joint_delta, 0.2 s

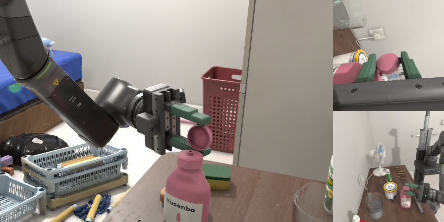R joints 22 70 66 -86 95 52, 549 -447 218, -48 -88 1, -7 5 100, 44. Torso joints 450. Camera -137 -612 496, 90 30 -32, 33 -94 5

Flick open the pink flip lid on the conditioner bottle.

R500508495494503418490
